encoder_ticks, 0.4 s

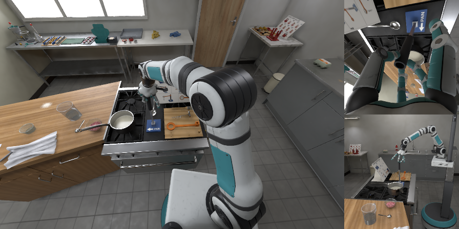R joints -41 27 89 0 45 -90, 560 430 353, 25 21 -95, -65 76 0, 23, tips 0 -19 146, 89 -29 145, 11 16 146, -12 16 146, -89 -29 145. Torso joints 872. Base. Head 8 52. Camera 17 200 908, 61 8 -79, 14 -99 0
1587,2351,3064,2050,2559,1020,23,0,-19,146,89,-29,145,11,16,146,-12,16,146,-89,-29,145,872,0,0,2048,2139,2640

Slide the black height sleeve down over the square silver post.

1586,2350,3064,2050,2559,1021,9,0,-2,136,89,-29,145,2,4,137,-4,1,137,-89,-29,146,872,0,0,2048,2137,2640
